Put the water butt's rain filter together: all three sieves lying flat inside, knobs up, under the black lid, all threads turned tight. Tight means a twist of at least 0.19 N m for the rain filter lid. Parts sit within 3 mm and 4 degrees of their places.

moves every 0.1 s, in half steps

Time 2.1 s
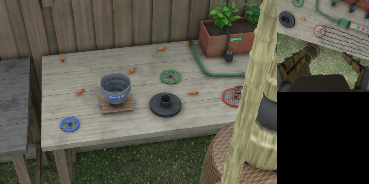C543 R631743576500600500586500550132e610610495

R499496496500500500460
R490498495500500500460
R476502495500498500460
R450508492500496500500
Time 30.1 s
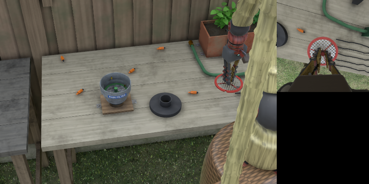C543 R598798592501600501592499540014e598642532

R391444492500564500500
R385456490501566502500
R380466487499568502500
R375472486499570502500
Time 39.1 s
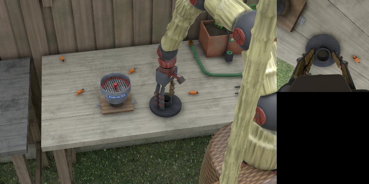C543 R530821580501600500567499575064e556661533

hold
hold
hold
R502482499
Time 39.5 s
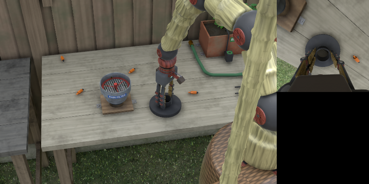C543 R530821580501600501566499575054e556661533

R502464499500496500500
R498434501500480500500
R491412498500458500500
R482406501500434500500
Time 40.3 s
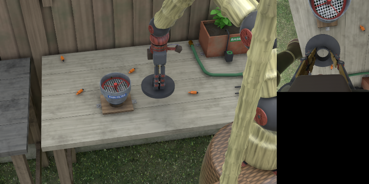C543 R519791581500600501481499598054e557643522

R438452503498408501500
R432462503498408501500
R428472502500408500500
R426482503501408502500
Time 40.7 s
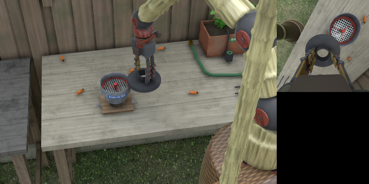C543 R503784582501600500422500562054e550642520

R424488503501408502500
R426494503498408501500
R426496505498408501500
R424496505499408502500
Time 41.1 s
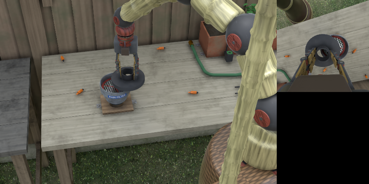C543 R486783583501600500400501497054e541648520

R428496504501412504500
R444496500501430502500
R465494500501454502500
R484494501501476502500
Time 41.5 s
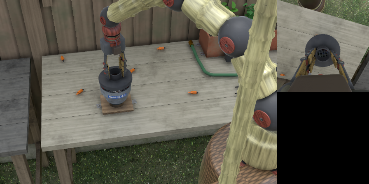C543 R475783583501600500411501454054e535653520

hold
hold
hold
hold
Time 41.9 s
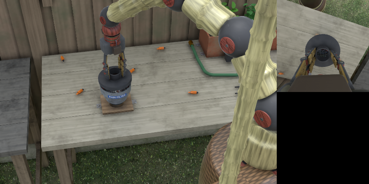C543 R474783583500600500413500451054e535654520

R503504497
R503512497
R504518499
R504518501
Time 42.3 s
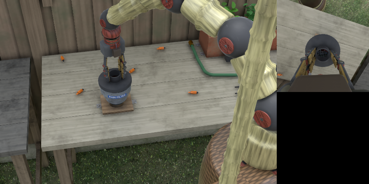C543 R474787583501600500413501451054e534656521

R504518499
R503512497
R503504497
hold
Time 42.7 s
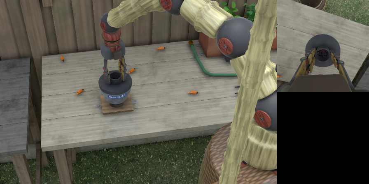C543 R474789583501600500413501451054e533658522

hold
R502498499501516502500
R502498499501534502500
R502498499500552500500
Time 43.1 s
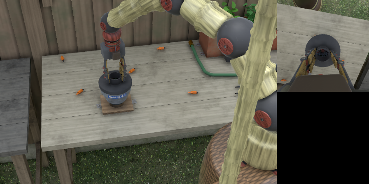C543 R474789583501600500407501462054e533658522

R502498499500568500500
R502498499501586502500
R502498499500602500500
R502498499500608500500
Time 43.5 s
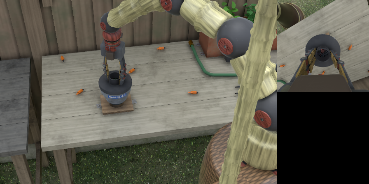C543 R474789583500600500403500525054e533658522

R504498499500608500500
R504498499500608500500
R504498499500608500500
R504498499500608500500
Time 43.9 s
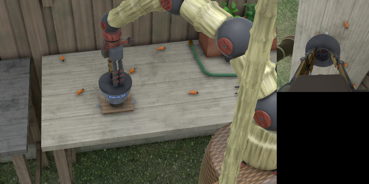C543 R474790583500600500462500592054e534658522

R504498499502608499500
R504500499502608499500
R504500499502608499500
R503500497502608499500
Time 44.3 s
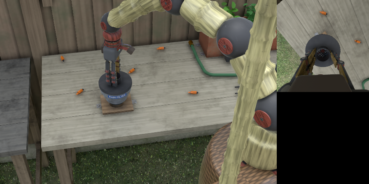C543 R474790583500600499542501591054e534658522

R503500497502608499500
R503500497502608499500
R503500497502608499500
R503500497502608499500
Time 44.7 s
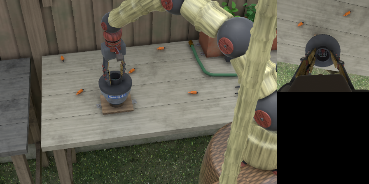C543 R474790583499600500595501530054e534658522

R501500498499606498500
R501500498499606498500
R501500498499608498500
R501500498499608498500
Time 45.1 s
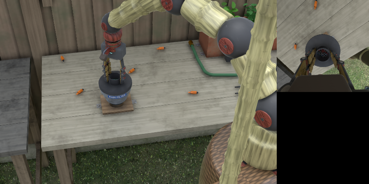C543 R474790583499600500592501460054e534658522

R501500498499608498500
R501500498500608500500
R501500498500608500500
R501500498500608500500
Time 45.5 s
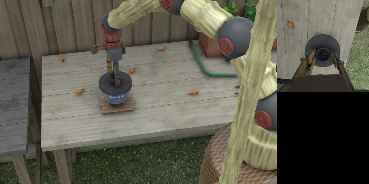C543 R474790583500600501523501403054e533658522

R502500499500606500500
R502500499500592500500
R502500499500576500500
R502500499500558500500
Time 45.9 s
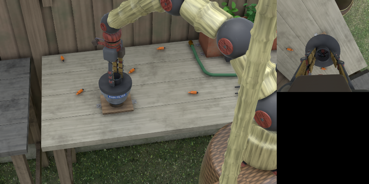C543 R474790583501600500459500409054e533658522

R502500499501542502500
R502500499501522502500
hold
hold
R502500499500500500517
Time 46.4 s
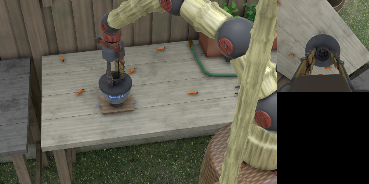C543 R474790583500600500446500416054e533658522

hold
hold
hold
hold
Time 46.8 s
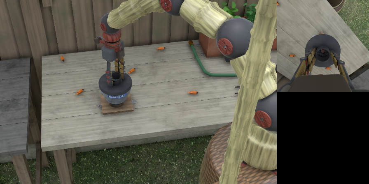C543 R474791583501600500446500416059e533659522

hold
hold
hold
R504494499500496500500
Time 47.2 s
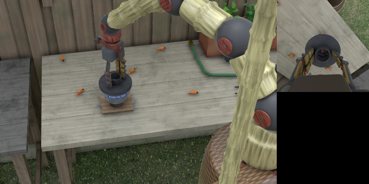C543 R474791583500600500446500416071e533658522

R502496499500484500500
R502496499500470500500
R502496499500452500500
R504496499501436502500
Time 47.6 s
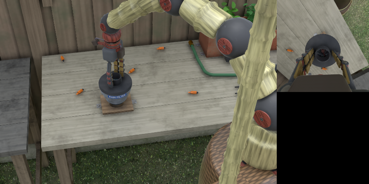C543 R474791583501600500466500406071e533658522

R504496499499418502500
R504496499498404501500
R502496499500398500500
R504498499500398500500
